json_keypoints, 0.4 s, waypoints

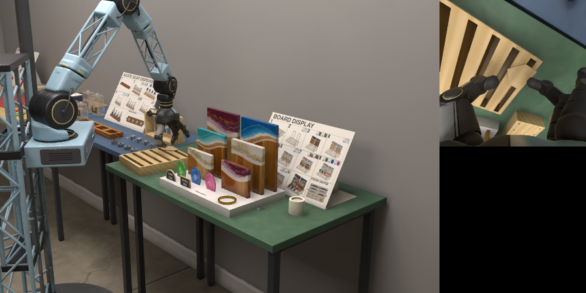R 476 431 72, 1 2 -100, 56 83 2, 54, tips 0 -39 162, 30 124 157, 0 38 165, -30 124 157. Base. Camera 459 -2060 812, 10 95 -29, 99 -10 0
{"arm": {"points": [474.2, 429.3, 191.8, 455.2, 400.9, 71.1, 496.5, 461.7, 72.7], "thumb": [0.0, -38.6, 161.6], "index": [30.3, 124.3, 157.0], "middle": [0.0, 38.2, 165.5], "ring": [-30.3, 124.3, 156.8]}, "base": [0.0, 0.0, 0.000]}

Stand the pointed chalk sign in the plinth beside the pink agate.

{"arm": {"points": [479.8, 434.1, 196.8, 474.9, 399.5, 76.2, 486.4, 472.8, 77.4], "thumb": [0.0, -40.3, 163.4], "index": [30.3, 124.4, 156.7], "middle": [0.0, 38.6, 165.9], "ring": [-30.3, 124.1, 156.7]}}
